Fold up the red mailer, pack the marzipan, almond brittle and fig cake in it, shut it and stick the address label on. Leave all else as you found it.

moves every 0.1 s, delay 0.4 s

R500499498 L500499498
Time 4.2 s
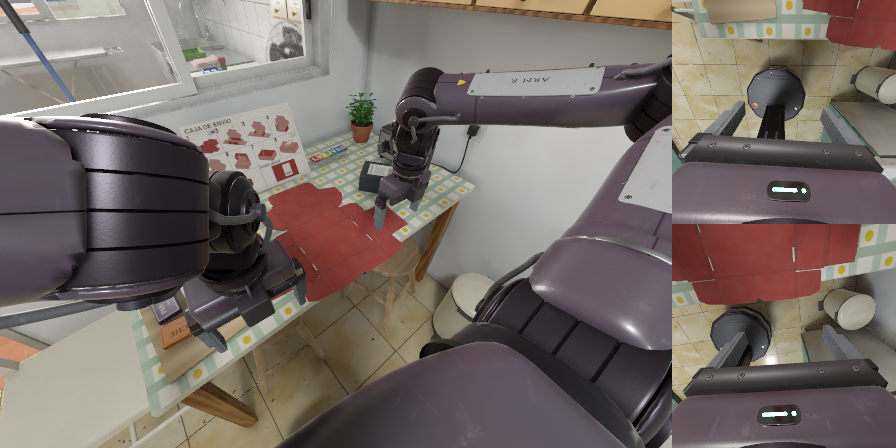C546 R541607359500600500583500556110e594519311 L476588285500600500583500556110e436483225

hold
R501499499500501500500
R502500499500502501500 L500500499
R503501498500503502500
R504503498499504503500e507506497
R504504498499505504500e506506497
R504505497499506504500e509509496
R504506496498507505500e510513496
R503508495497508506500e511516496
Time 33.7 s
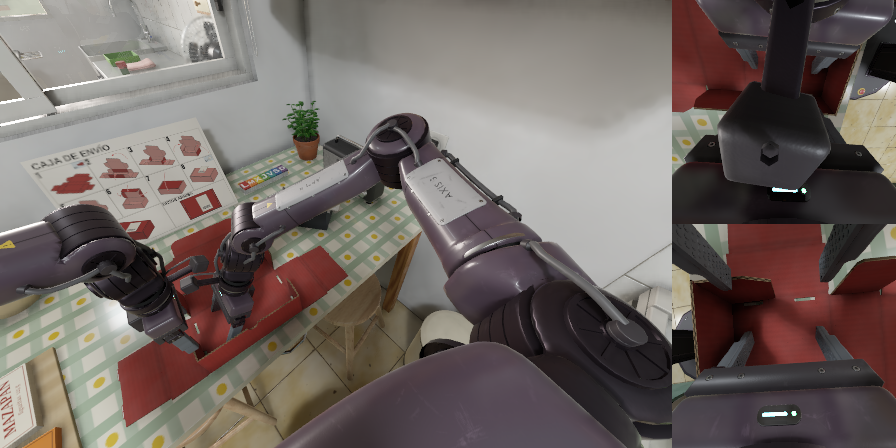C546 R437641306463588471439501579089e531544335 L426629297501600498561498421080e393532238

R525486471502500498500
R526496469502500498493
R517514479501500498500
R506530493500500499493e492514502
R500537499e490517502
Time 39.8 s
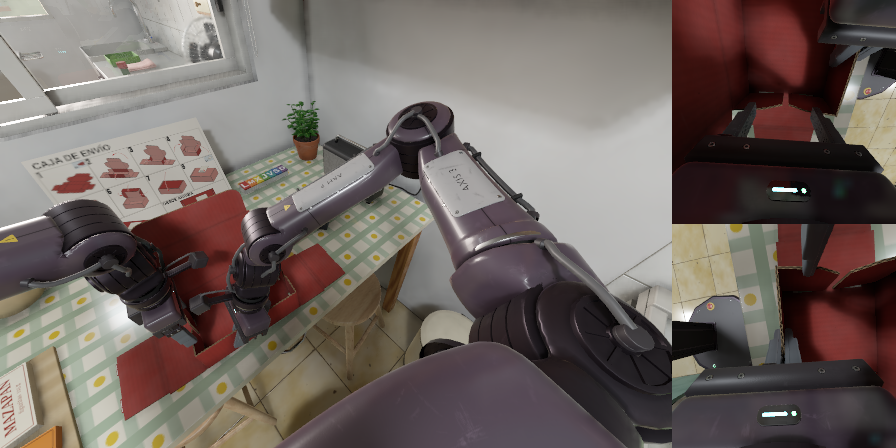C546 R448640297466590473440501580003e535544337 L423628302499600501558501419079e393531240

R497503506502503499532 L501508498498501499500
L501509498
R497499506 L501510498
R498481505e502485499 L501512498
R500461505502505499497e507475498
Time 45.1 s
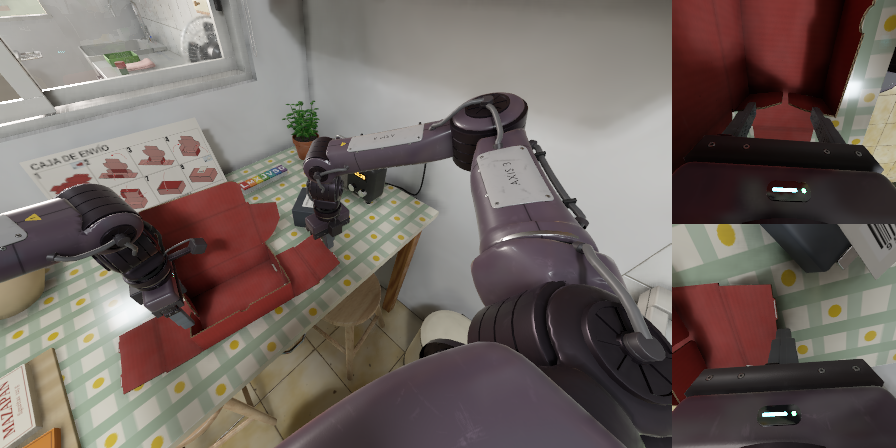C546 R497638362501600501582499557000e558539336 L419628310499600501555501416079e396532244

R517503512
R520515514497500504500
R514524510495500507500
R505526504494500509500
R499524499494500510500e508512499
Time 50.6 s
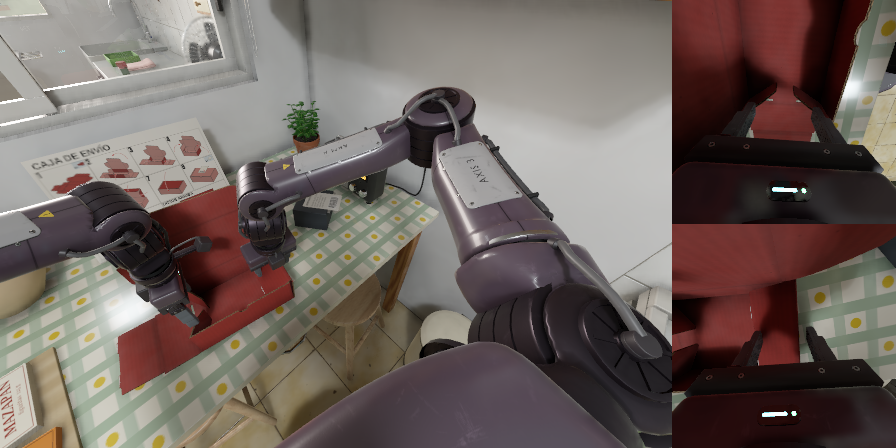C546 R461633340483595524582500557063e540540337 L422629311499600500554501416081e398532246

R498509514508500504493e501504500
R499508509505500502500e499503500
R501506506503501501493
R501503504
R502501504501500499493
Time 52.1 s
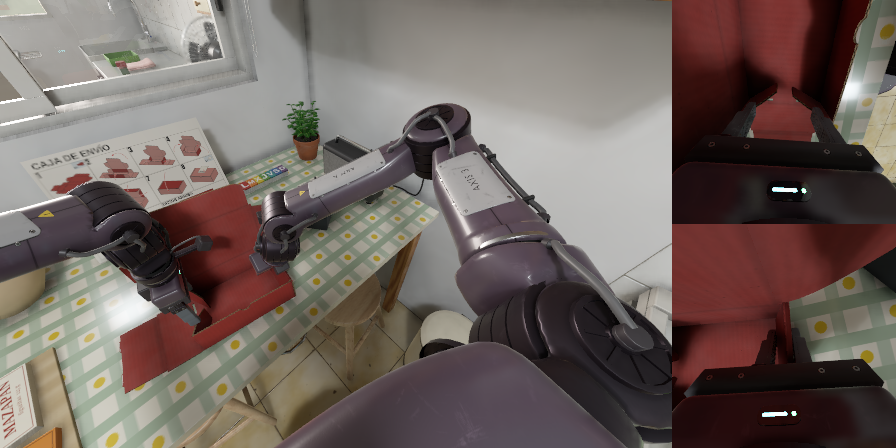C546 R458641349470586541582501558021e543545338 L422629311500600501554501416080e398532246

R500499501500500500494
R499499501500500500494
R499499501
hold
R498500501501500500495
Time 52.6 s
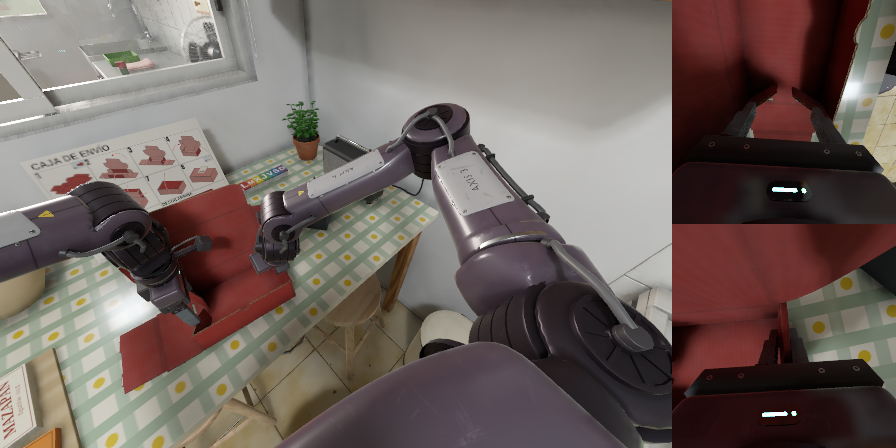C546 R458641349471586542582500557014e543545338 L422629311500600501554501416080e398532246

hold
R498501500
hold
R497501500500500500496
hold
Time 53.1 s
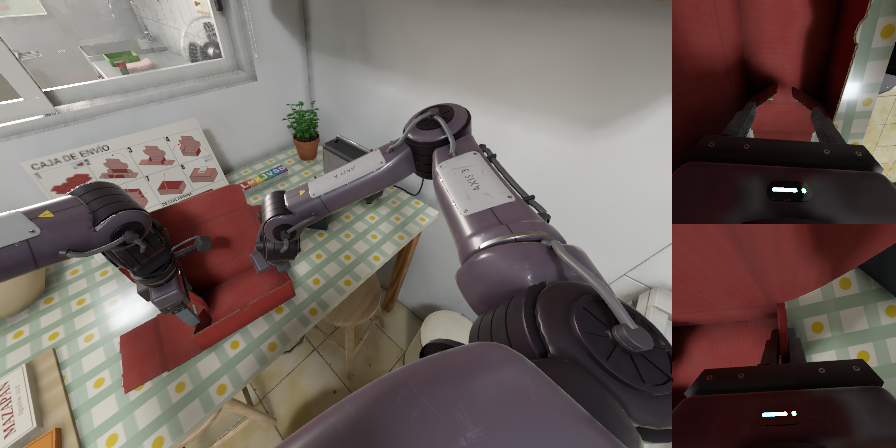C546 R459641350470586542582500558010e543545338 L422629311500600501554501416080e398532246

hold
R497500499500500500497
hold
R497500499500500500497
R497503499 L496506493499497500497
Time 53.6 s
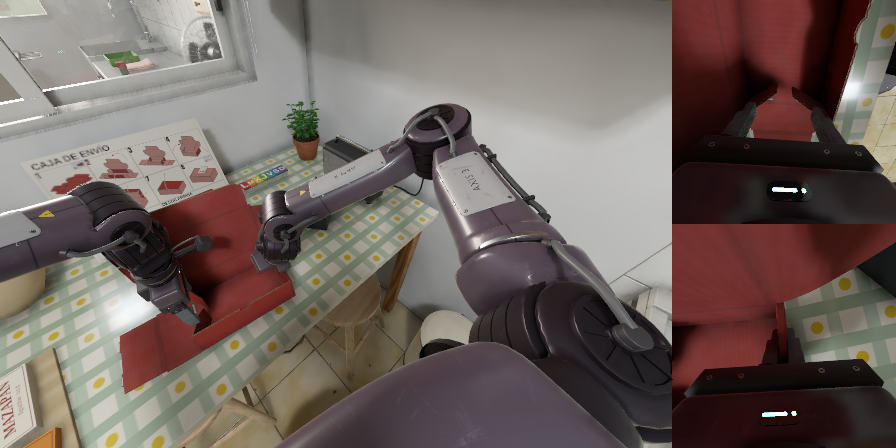C546 R459641350470586542582500558009e543545338 L422629311500600501554501416080e398532246

R497507499 L488496488499490500500
R498512499e498513501 L482491484499481500500
R499516499500501500500e499517501 L482492487500474500500
R500520499500501500507e498517500 L484497489500469500500
R500525498 L484501490500467500497e490503486
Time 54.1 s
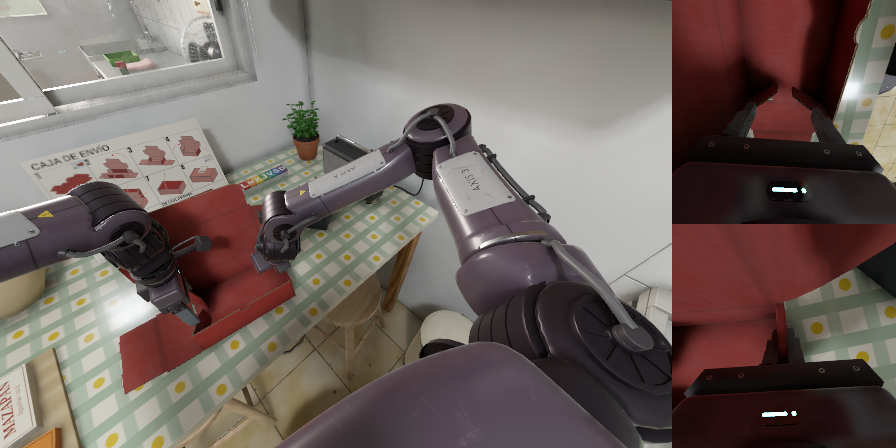C546 R458641350470586542582500558008e542545337 L421628310500600500558501418080e396532243

R500526498 L483502490500467500500e494497488
R501526498 L483501490499468500497e494497488
R500522499499500500507 L484500490500468499500e493502488
R499501501501500500500 L504501503500509500497
hold
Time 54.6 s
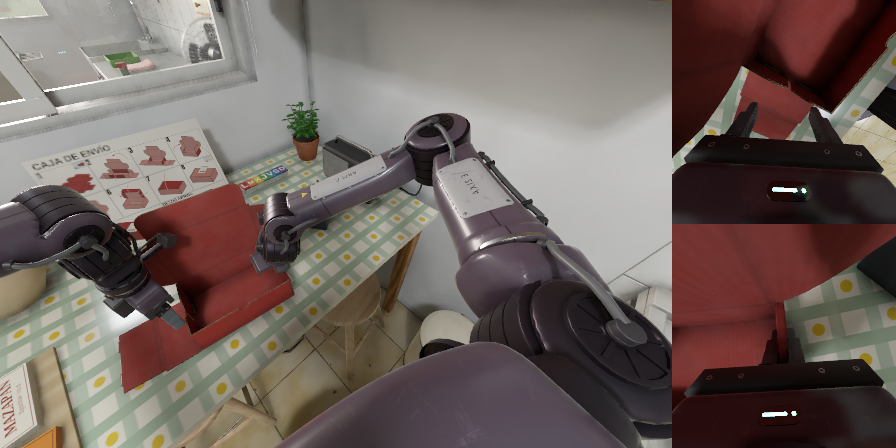C546 R457642351469585544582500558009e543549339 L411626303499600500592501460074e390532237

L506499504500508501497
L501498498
L501498497500500500497
hold
L501500500500500500497
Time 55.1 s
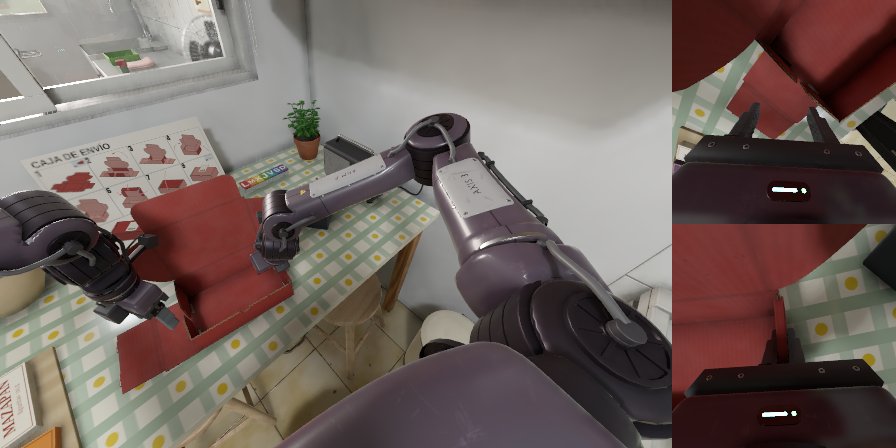C546 R458642349472587540582500558009e544548337 L410626302500600500596500471065e391531234

hold
L501500499500500500497
hold
L500500499500500500497
hold
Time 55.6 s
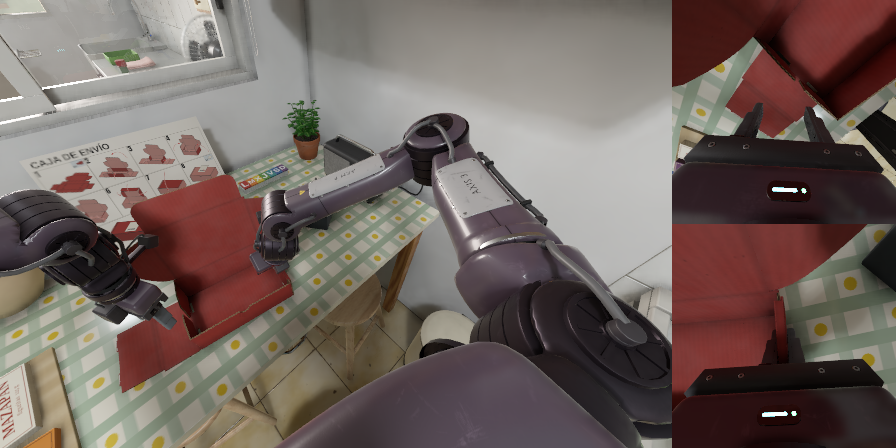C546 R458642350471587540582500558009e544548337 L410626301499600500596501471059e391531234

L501500500500500500497
hold
L501500499500500500497
hold
L500499499500500500497
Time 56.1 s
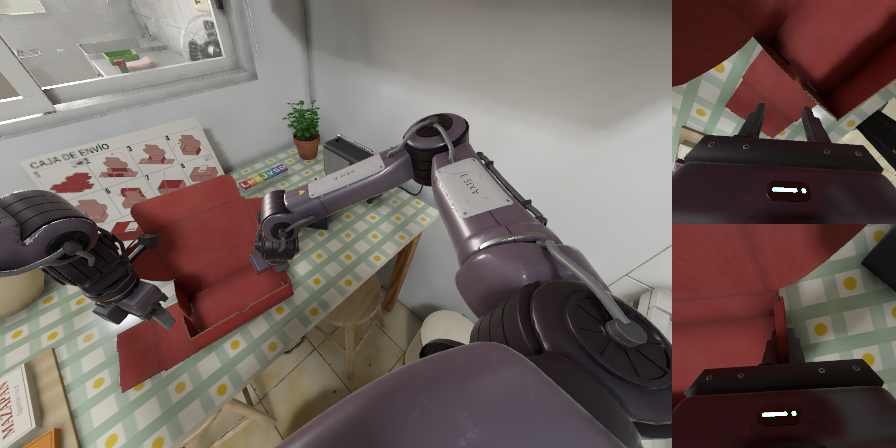C546 R458642350471587541582500558009e544548337 L410626301499600500596501471053e391531234

hold
L501500499500500500497
L501500499
L501500499501500500497
hold
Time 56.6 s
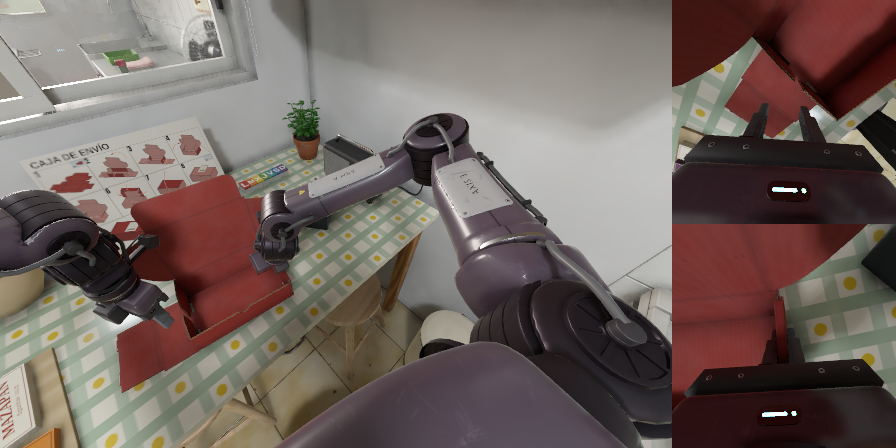C546 R458642350471587541582500558009e544548337 L410626301500600500596500471044e391531234

L500499500500500500497
L500499500
L501500499500500500497
L501500499
L500499499500500500497
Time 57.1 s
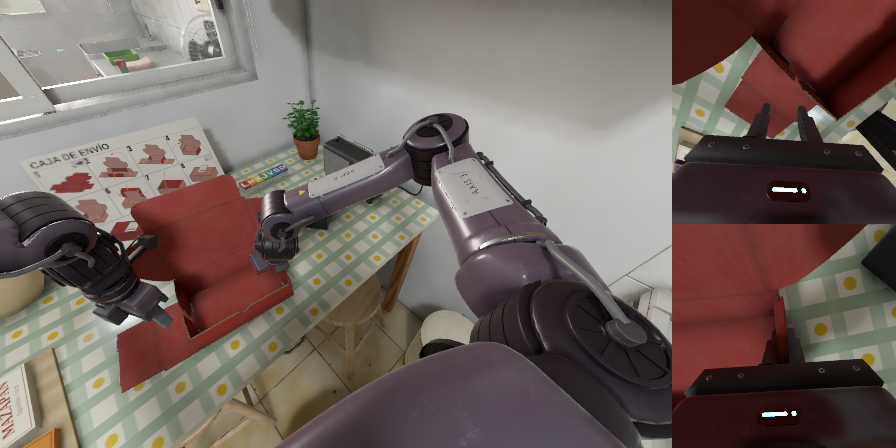C546 R458642350471587541582500558009e544548337 L410626301500600501596500471035e391531234

hold
L501500499500500500497
hold
L501499500500500500497
hold
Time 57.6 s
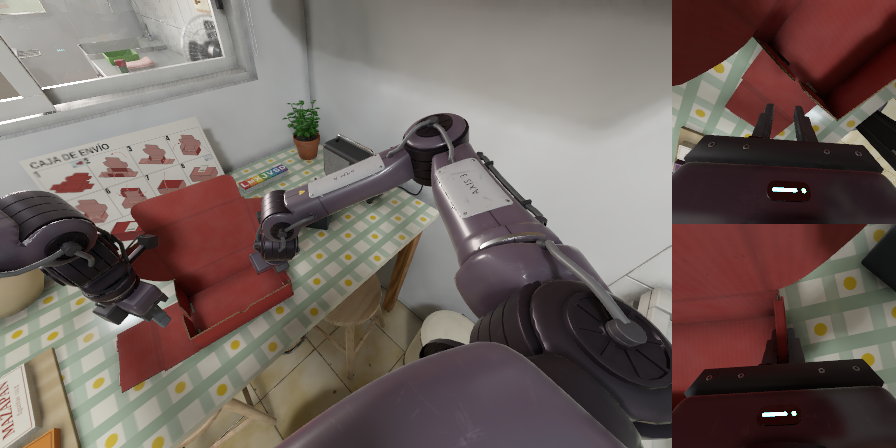C546 R458642350472587541582500558009e544548337 L410626301500600500596500471029e391531234

L500499499500500501497
hold
L501500499500500500497
hold
L501500500500500500497
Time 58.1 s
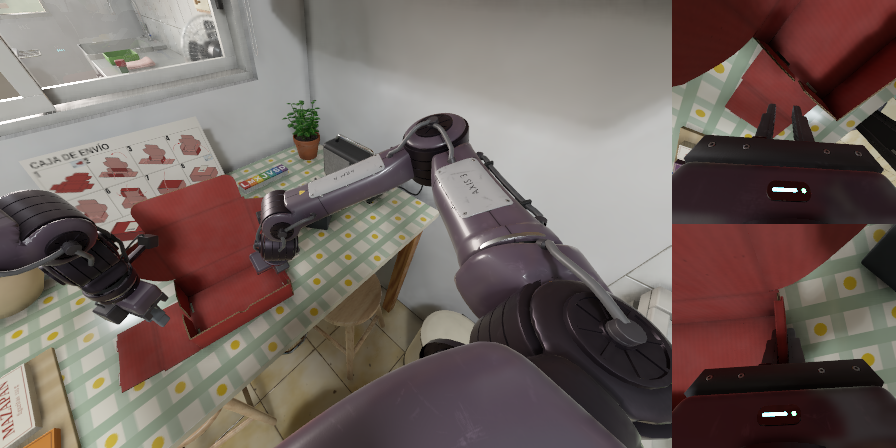C546 R458642350472587540582500557009e544548337 L410626302500600500596500471023e391531234

hold
L501499499500500500497
hold
L500499499500500500497
hold
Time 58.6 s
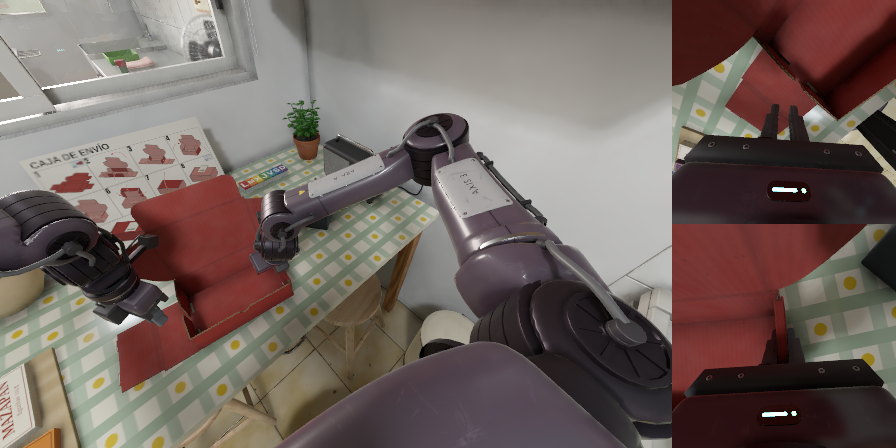C546 R458642350472587540582500557009e544548337 L410626302499600500596501471014e391531234

L500500499500500500497
R501504499
R501507500
R501510500
R501513500
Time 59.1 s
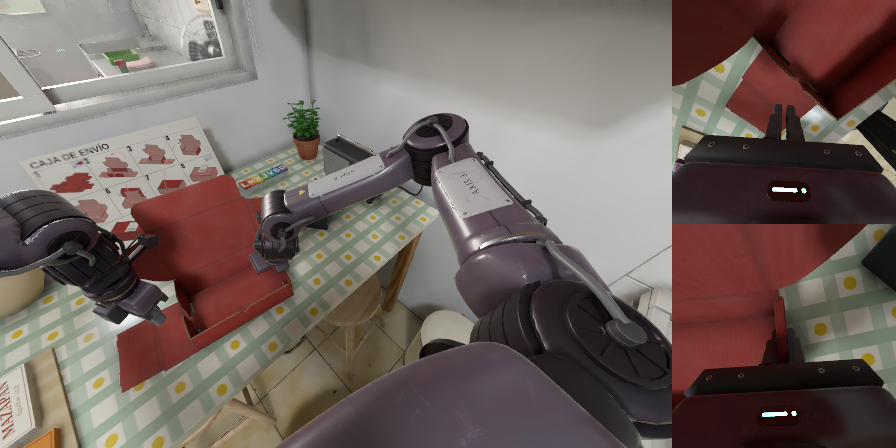C546 R458642350472587540582500557009e544548337 L410626301499600500596501471000e391531234

R501516500
R502518499
R502518499
R502519500 L500500501
hold
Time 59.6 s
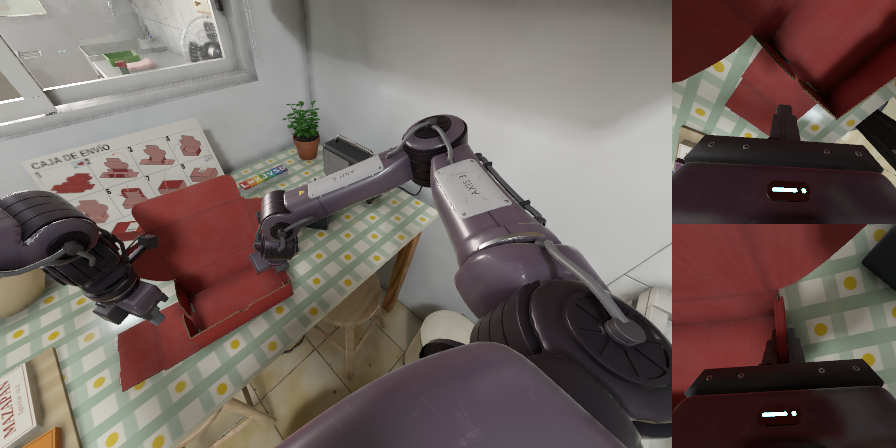C546 R458643351471587541582500557009e543549338 L410626302499600500596501471000e391532236

R502519500
hold
hold
R501519500
hold
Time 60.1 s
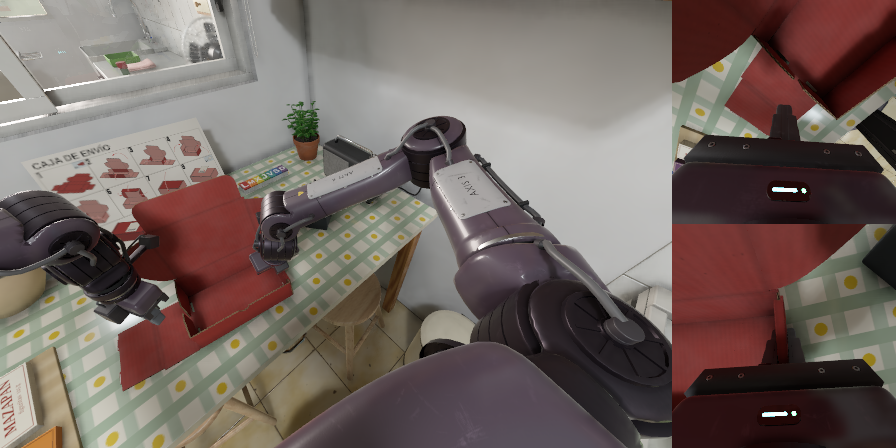C546 R458643351472587541582500557009e543549339 L410626302499600500596501471000e391532236

hold
hold
R501520500502500501509
hold
R501521500
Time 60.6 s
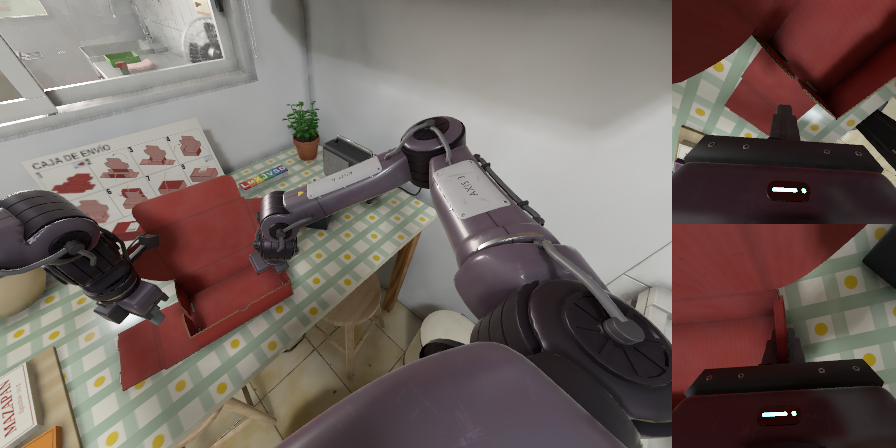C546 R457643351472587540582500557009e542550339 L410626302499600500596501471000e391532236

hold
R501521500
hold
hold
hold
hold
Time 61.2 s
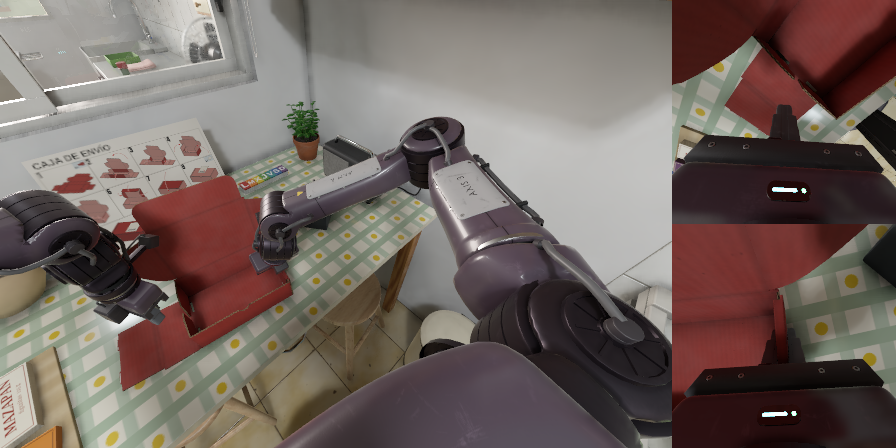C546 R457643351473587540582500557010e542550339 L410626302499600500596501471000e391532236

hold
R501517500503499502507 L493502497500488500500
R501514500 L485504493500475500500
R501511501 L483504491500471499500
R501508501 L483503490500471500500
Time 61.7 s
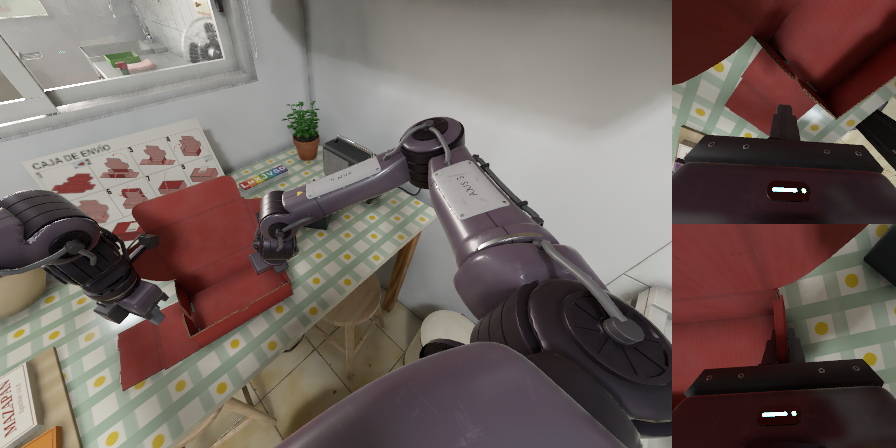C546 R457643351473588540582500557010e542550339 L410626302499600500596501471000e391532236

L483504489500471500500e493505488
L484504490500472500500e494505489
L482507489500475500500e494507489
R501508500 L480512487500479500500e493508486
L477517485500485500500
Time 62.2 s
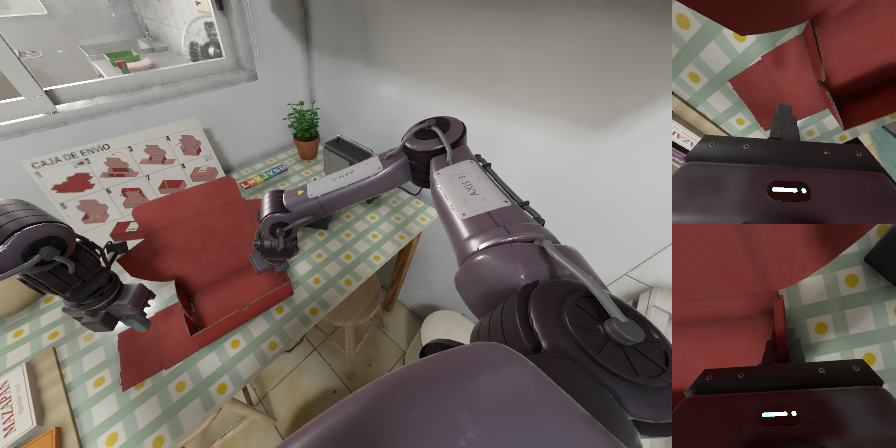C546 R458643350473588539582500557009e543549338 L402628297500600500598500518000e387536228

L475521483500490500500
L473525481500494500500
L474526481
L484516488
hold
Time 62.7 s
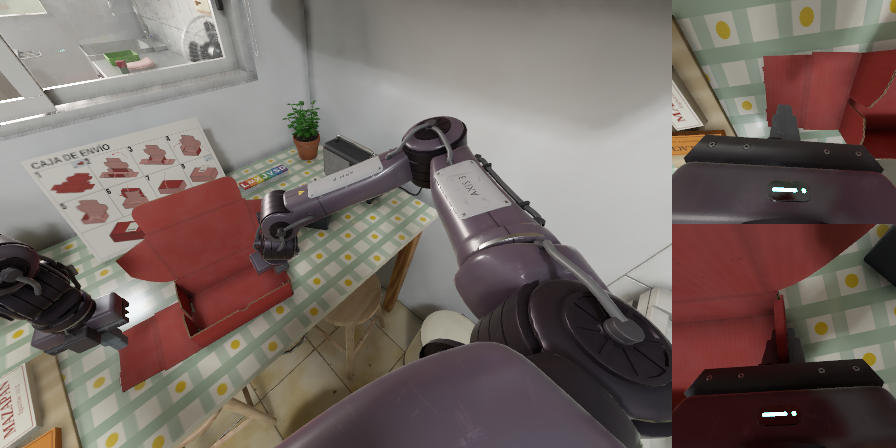C546 R458643350473588539582500557009e543549338 L392633291500600500585500553000e384539222

L501500500
hold
hold
hold
L501499501
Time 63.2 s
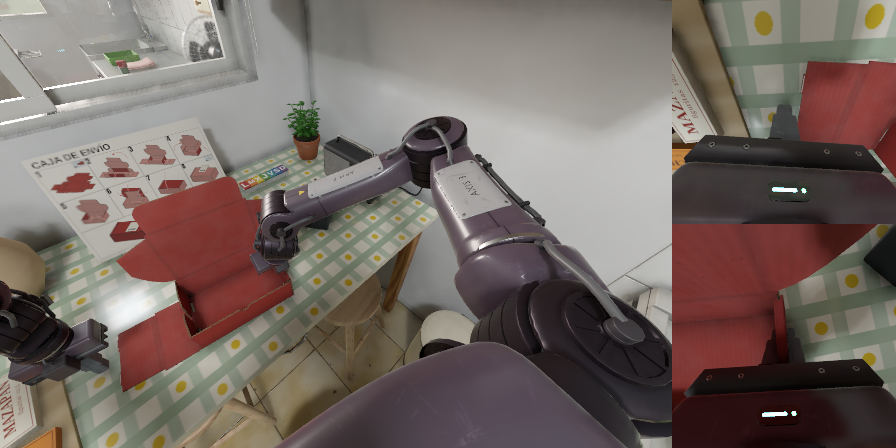C546 R458643350473588539582500558009e544549338 L382643284501600500582499558000e382544216

hold
L501500501
hold
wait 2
R501508500503500502492 L503505501
L505510502
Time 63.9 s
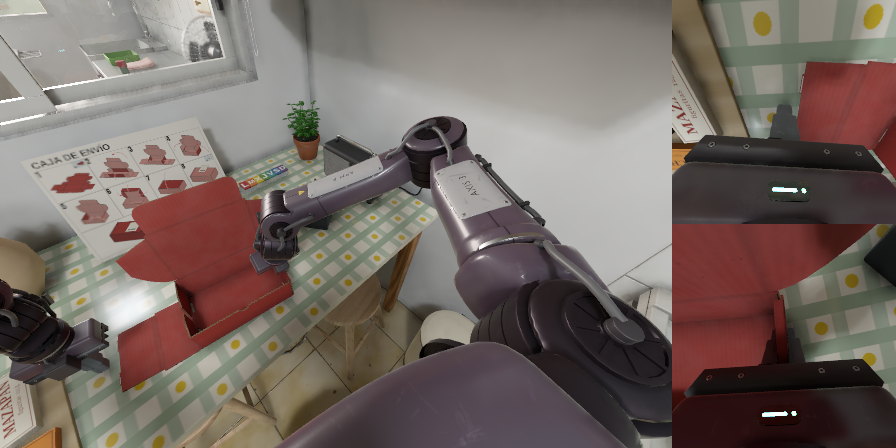C546 R458643350473588539582500558009e544549338 L382643284500600500582500557000e382544216

L504508502
L504503503
L508502505
L512502508
L511502507
L507501504e502498506
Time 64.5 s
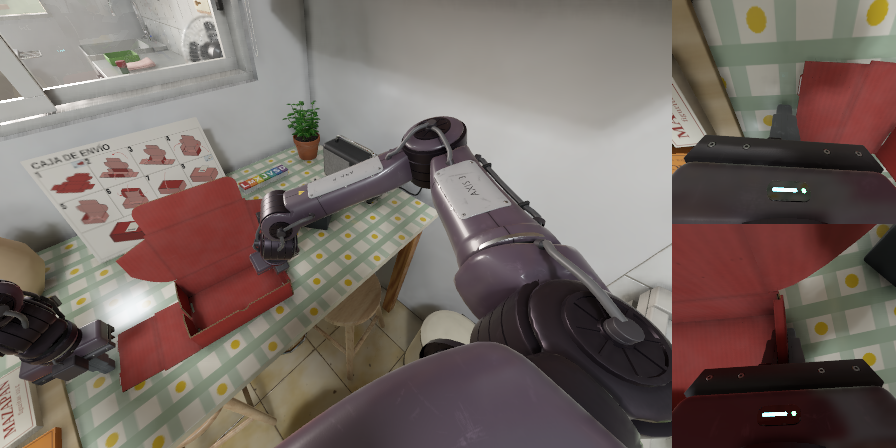C546 R458643350473588539582500558009e543549338 L383646285500600500582500558000e382546218

L506499504
R501508500503500503500 L506496504
L507490504
L508485505
L510482506
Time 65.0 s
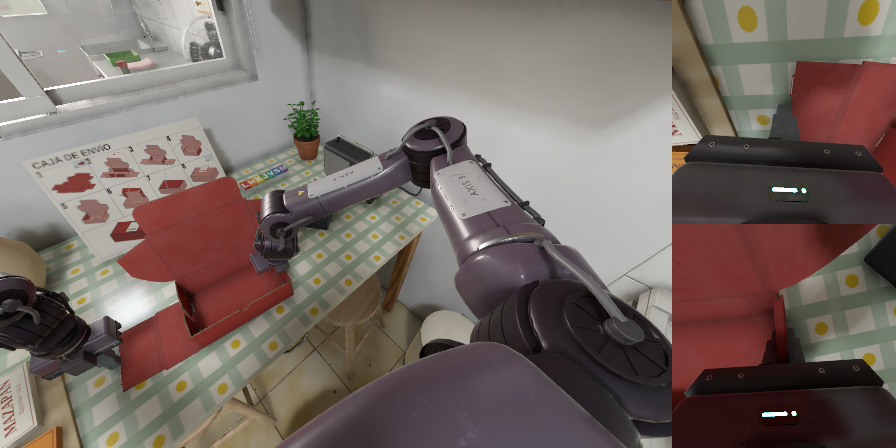C546 R458643350473588539582500558009e544549338 L385646286499600499581501558000e383545220

L511482507
L513482508
L514484509
L516486510
L513489509
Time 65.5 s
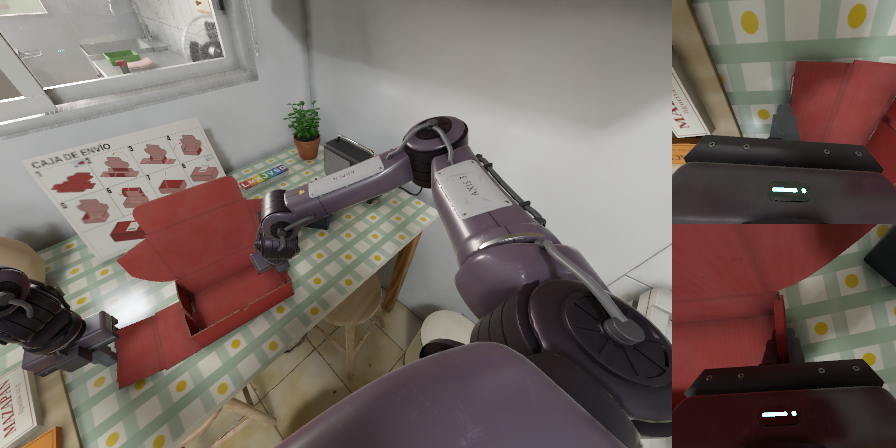C546 R459643350473588539582500558009e544549338 L386639287499600499581501558000e383542220

L499496498
L484504488e495500483
L481515486503500496500e494505480
L486523490505500493500
L494527495506500491500
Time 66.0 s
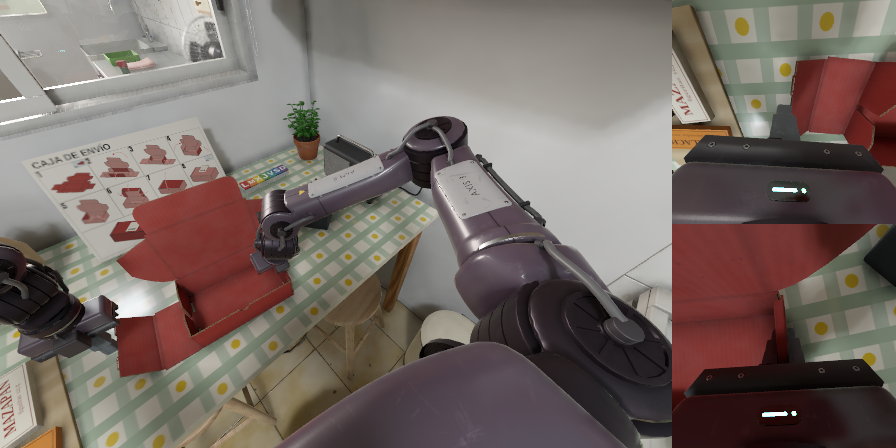C546 R458643350472588539582500558009e544549338 L390631290500600499582501558000e383539220

L501524500507500491500
L503513501505500494500
L501503500
hold
hold
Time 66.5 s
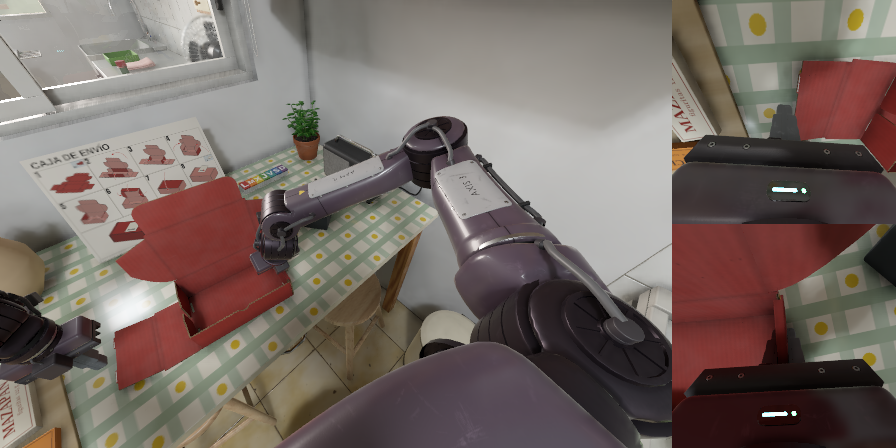C546 R458643350472588539582500558009e544549338 L383642285511599507581487557000e381546211

L506502504
L510503506
L507501505500500499500
L504498503502500498500
L503492502504500495500
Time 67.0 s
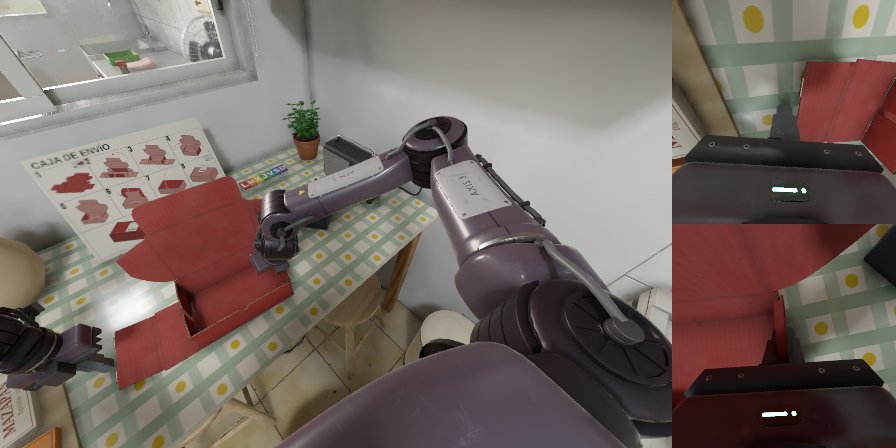C546 R458643350472588539582500558009e544549338 L383644285515598510580482557000e380547210

L504486503506500492500
L505484504507500490500
L507485505509500488500
L510488507510499489500
L513492508510498491500
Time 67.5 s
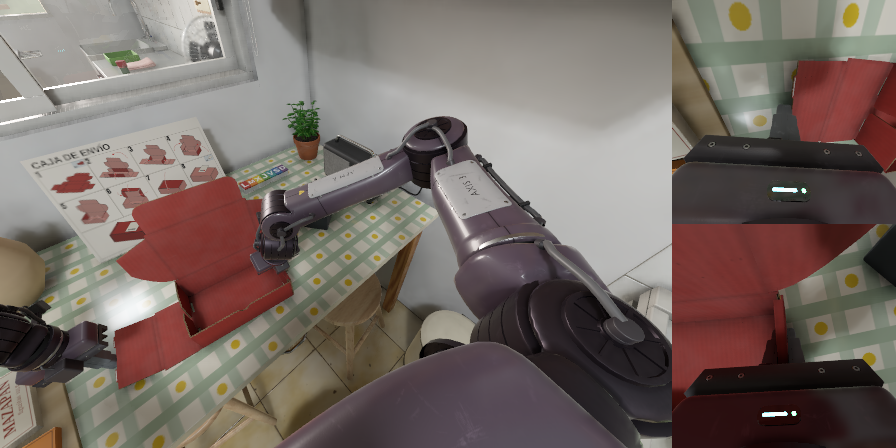C546 R458643350473588539582500557009e544549338 L386644287519597513580477556000e380547209

L515500510510498492500
L516507511509498494500
L515511509506498497500e500507498
L513511508504499499500e500504503
R500508500 L514515508503499499500
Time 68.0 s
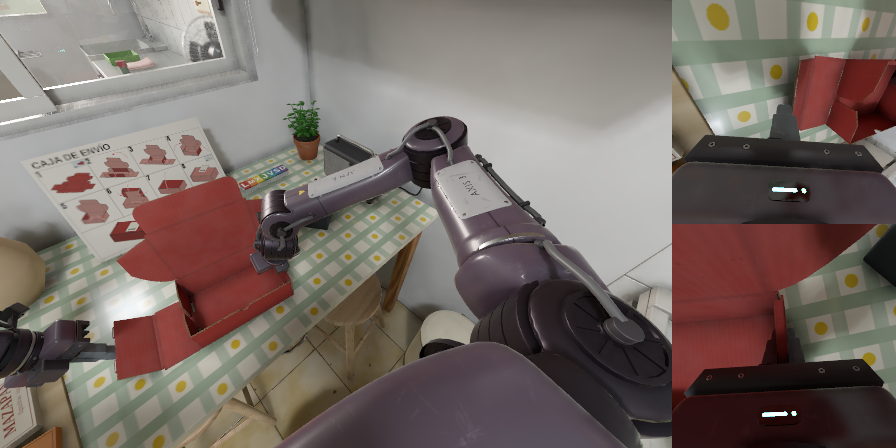C546 R459643350473588539582500557009e544549338 L390637290536588529572453551000e380550200

L516518508502499499500
L516512507501499500500
L516504507502499501500
L517495507503498502500
L518487508503498502500
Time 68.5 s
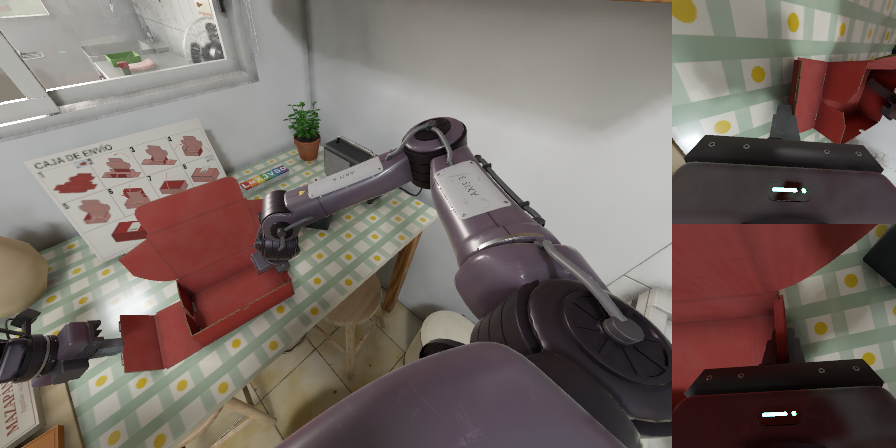C546 R459644352473588540582499557009e543550339 L394639295541581542567442547000e379554197

L514480509502498503500
L511477507500499504540
L512479508497499506500
L515482509494500509540
L516485511492500512540e500483530
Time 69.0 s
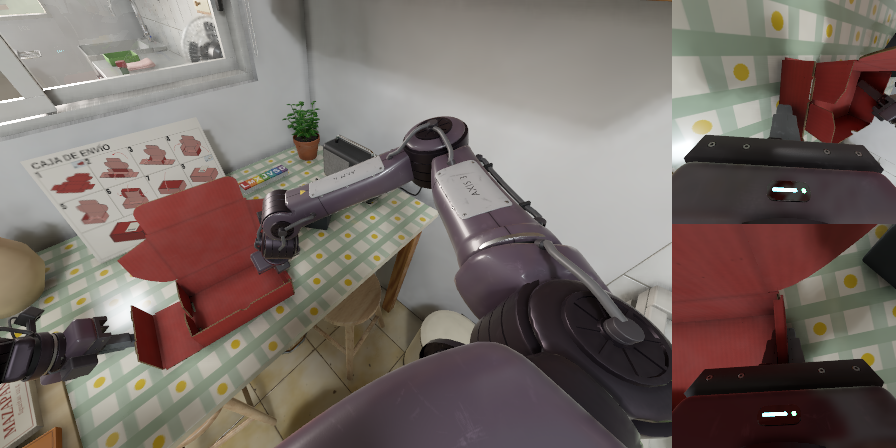C546 R458643350472588539582500558009e544549338 L400634297538580546566442547000e380552193

L517489511491500514540
L516493511490500516540
L516495511489500516537
L517498512489500515500
L518501512489500515500
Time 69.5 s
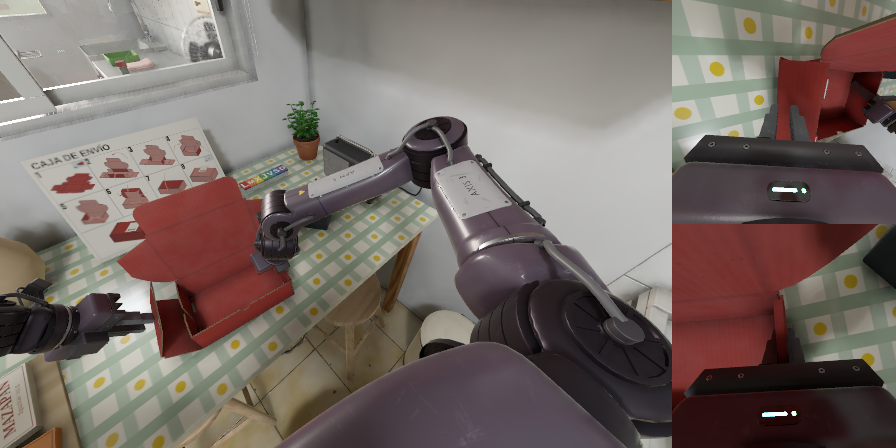C546 R458643350473588539582500558009e544549338 L407624302525589538574457552031e380545205

L517506511491500514500
L516509510492500512500
L510506506
L503503502
hold
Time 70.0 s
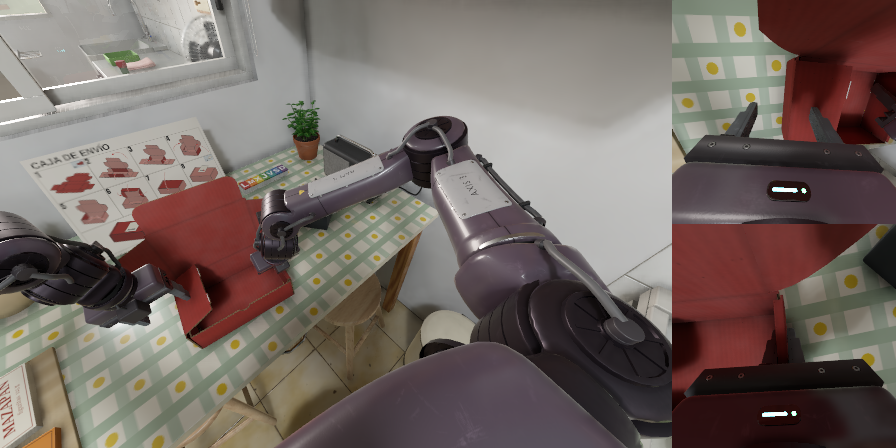C546 R458643350472588539581500558009e544549338 L415623307501598522581487557075e385539227

hold
L500501500500500501500
L500501500
L499506500501500501500e501498501
L499512500503500502493e500502501
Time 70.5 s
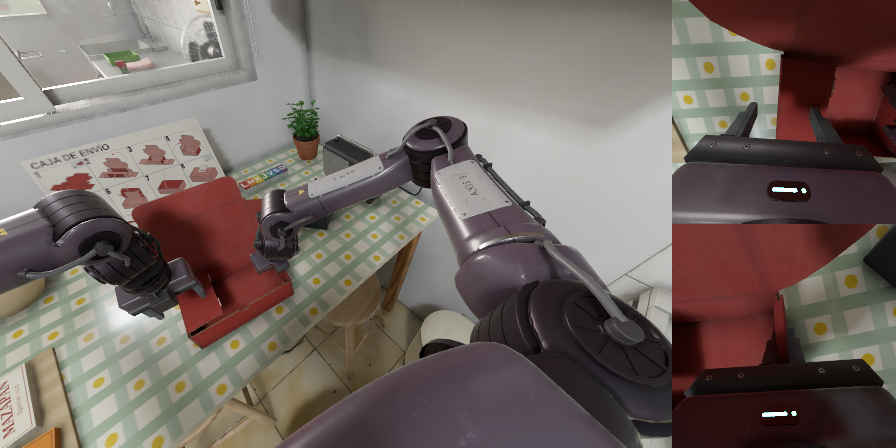C546 R458643350472588539581500558009e544549338 L419625310491598515582499558075e391538238

L501514501504500504500
L503513502505500504493
L498514506506500505493
L492515509507500505500
L488513511509500506493
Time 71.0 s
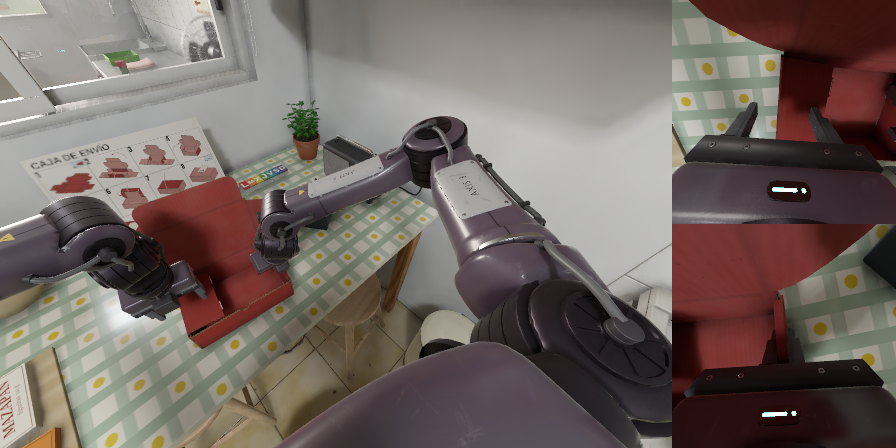C546 R458643350472588539581500558009e543549338 L419629310488598518582499558075e391539239

L486512510509500507500
L484512507509500507493
L485509507509500506500
L489508506507500505493
L492508504504499504500
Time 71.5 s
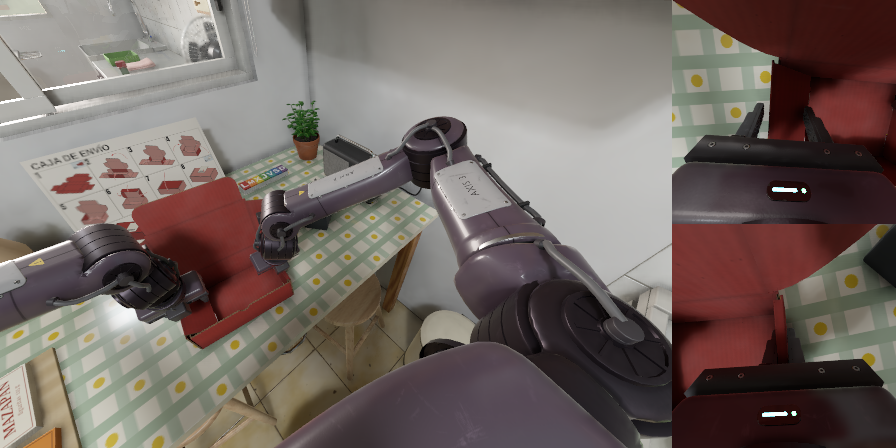C546 R458643350472588539582500558009e543549338 L416636315479593531582500557056e390543239

L494506502502499503493e500510498
Le498512499
L496501499500500501493
hold
L496499499499499501493
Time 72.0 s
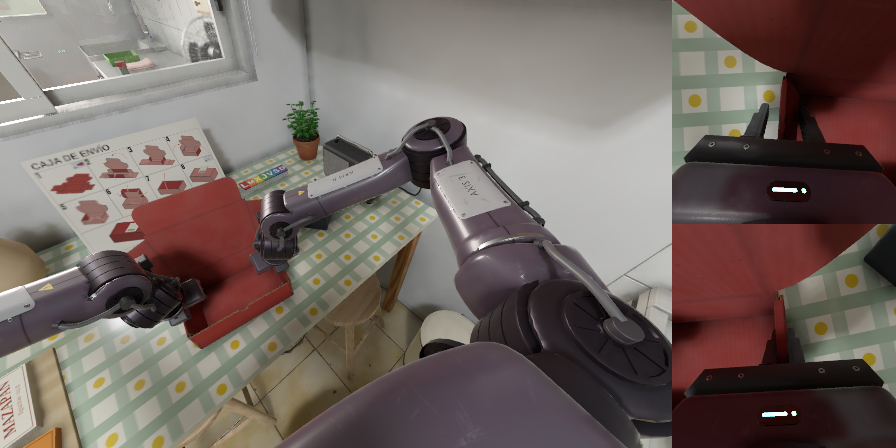C546 R458643350472588539582500558009e543550338 L412640319471586542582499557037e389547237

L496498499
L496498499500499501493
hold
L495499498499499501493
hold
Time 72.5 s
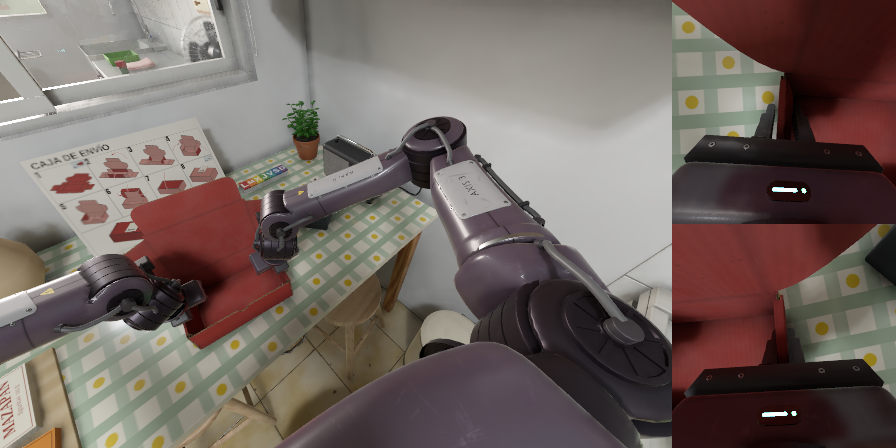C546 R458643350472588539582501558009e543549338 L412640319471586543582499557024e389549236

L497499499500500501494
hold
L498499500500500500496
hold
L499498500
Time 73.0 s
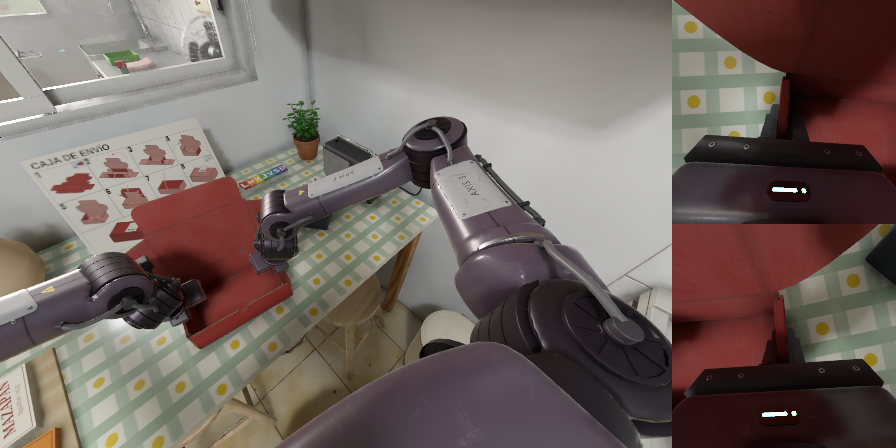C546 R458643350472588538582501558009e543549338 L412640318471586542582499558014e389549236

hold
L500498499500500500497
L500498500500500500497
L500498500501500499497
L500500500501500499500
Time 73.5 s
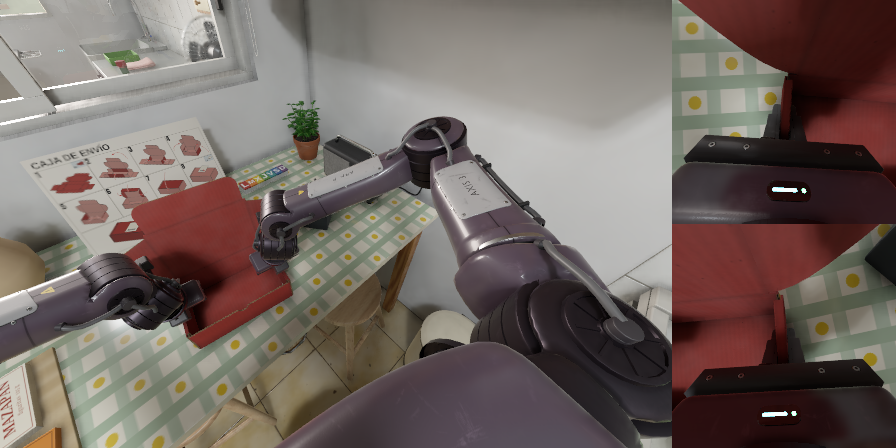C546 R458643350472588539582501557009e543549338 L411641318470586542582500557009e389549236

L500504500
L500508500
L500513500
L500516500
L500517499
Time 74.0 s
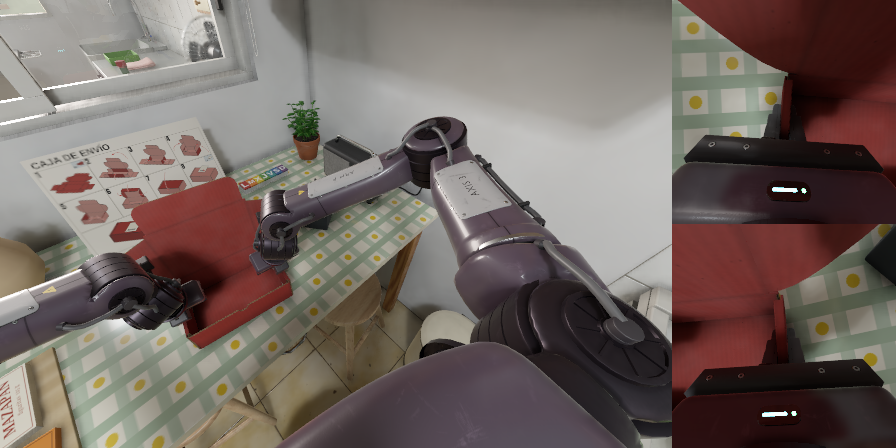C546 R458643350472588539582500557009e543549338 L411641318470586542582500558008e389549237

L500518499
L500520499
L500520499499500499508
L500520499
hold
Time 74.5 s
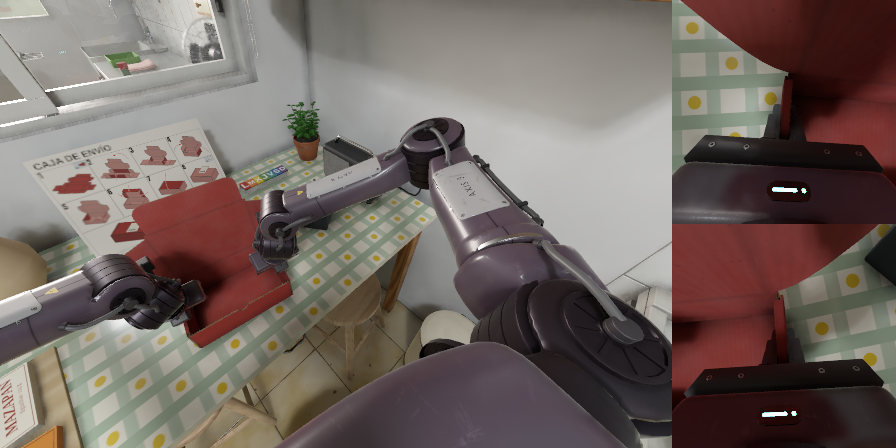C546 R457644351473588539582500557009e542550339 L410641320470585543582500558009e388550238

hold
hold
L500516500501500500508
hold
hold
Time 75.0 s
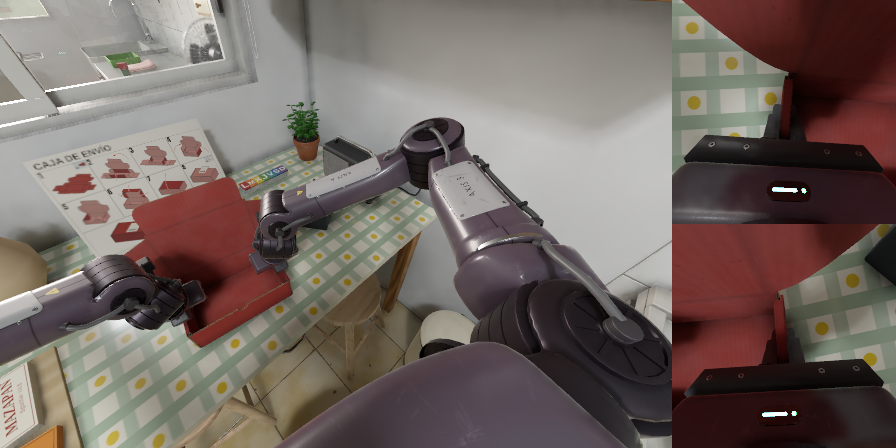C546 R457643351472588539582500557009e542550339 L410642320470586542582500558010e389551238

hold
hold
R501505501504500502526 L499511501501500501525
R500503502505500503500 L499507501
R500500503 L499503502
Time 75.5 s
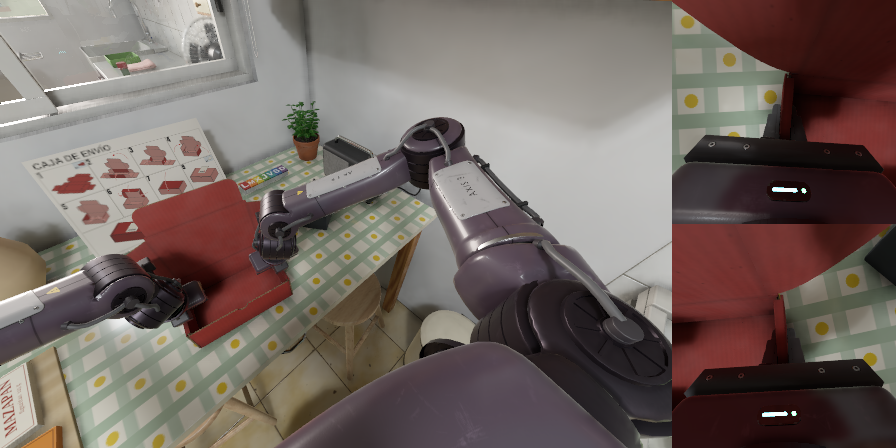C546 R457643351472588539582500557009e542550339 L411643319471587541582499558010e389551238

R499497503 L499496501501500501500e500495502
R499497503505500503500 L503478496496501497500e500484500
R499496502 L507460490490501493500
L507456485488504492500
L504462484489508493500
